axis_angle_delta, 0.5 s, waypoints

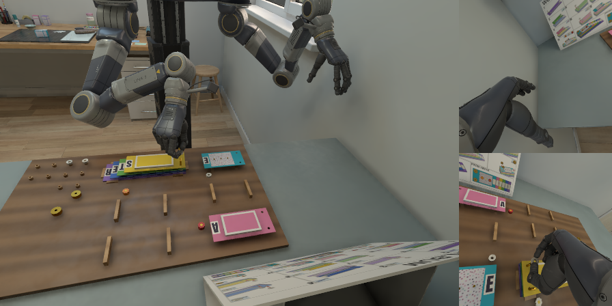R 482 -154 881, 10 10 -99, 71 -71 0, 3, tips 17 33 106, 19 58 109, 7 44 69, -10 41 61, -22 40 55. L 495 337 1032, 4 1 -100, -99 -10 -4, 96, tips 15 12 123, 21 -106 124, 4 -106 125, -13 -107 122, -28 -104 102. Base. Camera 1000 -305 1311, -67 41 -62, 47 88 8

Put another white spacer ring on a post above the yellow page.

right position: 0.1 -0.2 -1.3; rotation: 0.91 -0.33 0.26 0.1; gripper: 0.1; thumb: 0.0 0.1 -0.1; index: 0.0 -0.3 -0.2; middle: 0.0 0.0 0.0; ring: 0.0 0.0 0.0; little: 0.0 0.0 0.0
left position: 0.0 0.0 0.0; thumb: 0.0 0.0 0.0
base: 0.0 0.0 0.0
